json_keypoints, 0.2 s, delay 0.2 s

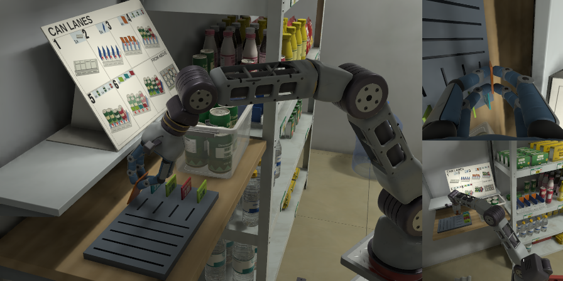R 933 -349 85, 34 -38 -86, 35 -80 49, 0, tips 18 -10 146, 18 6 146, -18 7 146, -18 -9 146. Base. Camera 1387 407 600, -59 -68 -44, -75 66 -1
{"arm": {"points": [892.5, -302.5, 188.2, 929.9, -340.6, 80.2, 936.9, -356.7, 90.1], "thumb": [18.5, -9.9, 146.1], "index": [18.4, 6.3, 146.0], "middle": [-18.4, 6.9, 145.9], "ring": [-18.4, -9.3, 145.9]}, "base": [0.0, 0.0, 0.000]}

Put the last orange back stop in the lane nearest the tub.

{"arm": {"points": [892.6, -302.4, 196.1, 929.9, -340.7, 88.2, 936.8, -356.6, 98.1], "thumb": [18.4, -4.2, 143.8], "index": [18.4, -2.1, 142.2], "middle": [-18.4, 0.1, 142.8], "ring": [-18.4, -0.9, 142.1]}, "base": [0.0, 0.1, 0.000]}
